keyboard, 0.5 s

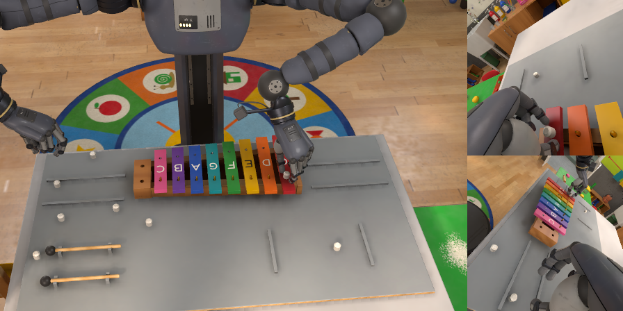R -437 964 982, 0 100 0, 100 0 1, 35, tips 15 22 124, 24 72 125, 6 72 125, -10 41 66, -22 39 60. L 140 1028 966, 0 100 0, -51 0 86, 14, tips 16 -27 124, 15 -67 126, 7 -44 70, -10 -40 63, -21 -39 57. Camera 1104, 1 71 71, 100 -1 0

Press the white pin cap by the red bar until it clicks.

L> d3 r22 s9 i4 e5 j1 thumb -1 1 0 middle -1 0 2 ring 0 0 2 little 0 0 1
